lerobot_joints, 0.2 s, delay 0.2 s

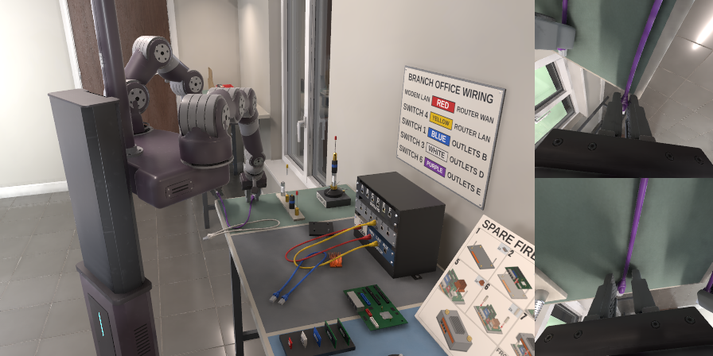R joints -33 93 -6 66 -123 -11 98, 505 143 19, 20 33 -92, -86 50 -1, 26. L joints 4 42 78 65 15 -38 49, 418 248 33, 52 19 -83, -81 43 -41, 12. Torso joints 911. Base. Camera -544 -1020 735, 65 66 -38, 71 -70 -2
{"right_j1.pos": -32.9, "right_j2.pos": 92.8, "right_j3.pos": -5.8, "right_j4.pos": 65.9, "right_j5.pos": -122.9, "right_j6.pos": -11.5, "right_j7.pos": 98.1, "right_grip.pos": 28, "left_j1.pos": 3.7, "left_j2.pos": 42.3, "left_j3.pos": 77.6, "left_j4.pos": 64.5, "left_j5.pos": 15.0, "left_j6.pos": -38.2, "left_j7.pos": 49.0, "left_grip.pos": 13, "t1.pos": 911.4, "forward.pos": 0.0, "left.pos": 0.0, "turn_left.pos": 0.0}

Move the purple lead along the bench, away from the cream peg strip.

{"right_j1.pos": -32.4, "right_j2.pos": 79.3, "right_j3.pos": -1.4, "right_j4.pos": 77.2, "right_j5.pos": -113.6, "right_j6.pos": -10.3, "right_j7.pos": 89.1, "right_grip.pos": 28, "left_j1.pos": 3.6, "left_j2.pos": 42.2, "left_j3.pos": 77.7, "left_j4.pos": 64.6, "left_j5.pos": 15.1, "left_j6.pos": -38.2, "left_j7.pos": 49.0, "left_grip.pos": 0, "t1.pos": 911.4, "forward.pos": -0.1, "left.pos": 0.0, "turn_left.pos": 0.0}
